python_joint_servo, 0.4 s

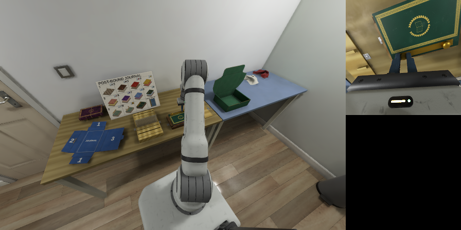R joints 29 47 90 0 43 -12, 586 -287 78, 0 0 -100, 28 96 0, 15. Torso joints 506. Base. Camera -4 114 758, 61 -31 -73, -45 -89 0
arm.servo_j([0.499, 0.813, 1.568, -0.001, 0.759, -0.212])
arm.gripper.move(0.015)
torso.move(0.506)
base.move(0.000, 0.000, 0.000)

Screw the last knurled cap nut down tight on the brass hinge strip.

arm.servo_j([0.499, 0.814, 1.569, -0.001, 0.758, 0.762])
arm.gripper.move(0.000)
